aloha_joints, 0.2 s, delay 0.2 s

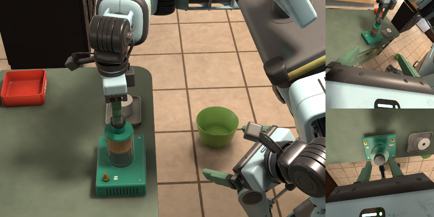R joints 129 -4 -79 66 -86 102 68, 523 77 1009, 0 0 -100, 6 -100 0, 48. L joints 12 63 65 141 -57 81 3, 314 306 1090, 47 -70 -53, -73 -65 21, 110. Torso joints 363. Base. Camera 505 934 1786, -8 -74 -67, -99 11 0
[0.217, 1.100, 1.130, 2.469, -0.995, 1.410, 0.061, 1.00, 2.249, -0.073, -1.387, 1.149, -1.505, 1.783, 1.184, 0.44, 0.363, 0.000, 0.000, 0.000]

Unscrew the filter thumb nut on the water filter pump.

[0.217, 1.100, 1.131, 2.469, -0.995, 1.410, 0.061, 1.00, 2.207, -0.064, -1.413, 1.186, -1.531, 1.745, 1.203, 0.44, 0.363, 0.000, 0.000, 0.000]
